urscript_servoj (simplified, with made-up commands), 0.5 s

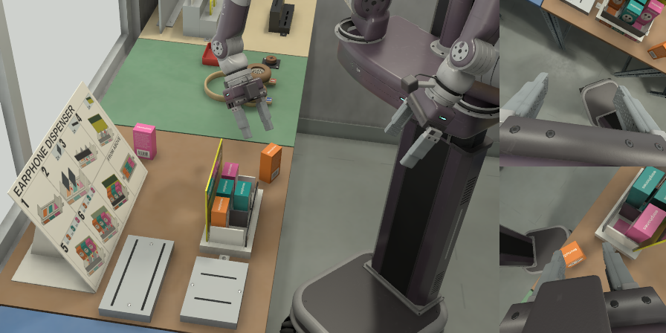R joints 26 40 32 98 -124 -45 12, 373 -196 976, 1 64 -77, 100 -1 0, 56. L joints 19 -8 15 144 60 22 77, 328 204 1164, 38 -21 -90, -48 -88 0, 94. Torso joints 850. Base. Camera 1243 855 1958, -49 -60 -63, -80 60 5
right: servoj([0.4503, 0.7018, 0.5610, 1.7089, -2.1702, -0.7796, 0.2140])
right: rq_move(104)
left: servoj([0.3322, -0.1446, 0.2551, 2.5175, 1.0424, 0.3850, 1.3507])
left: rq_move(0)
set_torso([0.850])
set_base([0.000, 0.000, 0.0000])

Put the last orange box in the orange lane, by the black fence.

right: servoj([0.4412, 0.7947, 0.4803, 1.6230, -2.5071, -0.8647, 0.2317])
left: servoj([0.3321, -0.1443, 0.2546, 2.5177, 1.0415, 0.3847, 1.3517])
set_base([0.000, 0.000, -0.0002])
